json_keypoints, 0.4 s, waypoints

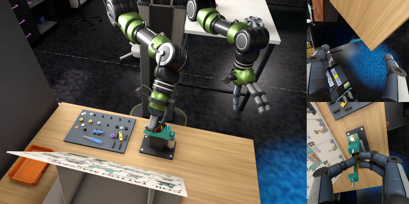R 542 102 992, 3 -1 -100, -96 28 -4, 4, tips 0 -11 129, 12 11 131, -12 9 130. L 413 404 1008, 61 33 -72, -63 -34 -69, 126, tips 0 75 145, 12 -74 147, -12 -74 147. Base. Camera 952 165 1533, -68 -13 -72, -20 98 1
{"right": {"points": [538.3, 103.2, 1111.5, 553.9, 98.4, 992.0, 531.0, 105.0, 991.2], "thumb": [0.0, -11.1, 128.6], "index": [11.5, 10.7, 130.8], "middle": [-11.5, 9.0, 130.2]}, "left": {"points": [339.8, 363.9, 1094.6, 366.7, 378.9, 957.5, 459.1, 429.0, 1059.0], "thumb": [0.0, 75.2, 145.4], "index": [11.5, -74.0, 146.5], "middle": [-11.5, -74.0, 146.5]}, "base": [0.0, 0.0, 0.000]}

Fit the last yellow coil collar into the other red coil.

{"right": {"points": [538.1, 102.7, 1111.1, 556.8, 97.1, 991.8, 527.8, 105.5, 990.7], "thumb": [0.0, -13.6, 128.7], "index": [11.5, 13.2, 130.9], "middle": [-11.5, 12.9, 130.1]}, "left": {"points": [339.7, 363.7, 1094.6, 366.7, 378.8, 957.6, 459.0, 428.9, 1059.1], "index": [11.5, -74.1, 146.5], "middle": [-11.5, -74.1, 146.5]}}
